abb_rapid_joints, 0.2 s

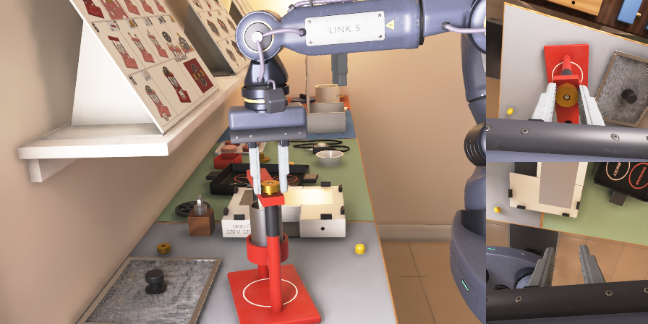R joints -5 7 11 77 -21 101 -2, 402 -247 319, 0 0 -100, 26 -97 0, 32. L joints -20 27 -20 67 -11 88 102, 520 246 235, 0 0 -100, 99 17 0, 29. Torso joints 478. Base. Camera 431 1012 500, 16 -95 -28, -99 -15 -7
T_ROB_R: MoveAbsJ [-4.6,6.8,11.3,77.2,-21.1,101.0,-2.4], vmax, fine, tool0;
T_ROB_R: g_MoveTo 32.2;
T_ROB_L: MoveAbsJ [-19.7,27.0,-20.0,66.6,-11.4,88.2,101.7], vmax, fine, tool0;
T_ROB_L: g_MoveTo 28.8;
Set_torso [477.8];
Set_base [0.0,0.0,0.0];

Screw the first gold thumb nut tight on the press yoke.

T_ROB_R: MoveAbsJ [-4.6,6.6,11.3,77.3,-21.1,101.0,-2.4], vmax, fine, tool0;
T_ROB_L: MoveAbsJ [-16.9,26.1,-14.9,67.2,-13.7,88.4,76.0], vmax, fine, tool0;
T_ROB_L: g_MoveTo 20.6;
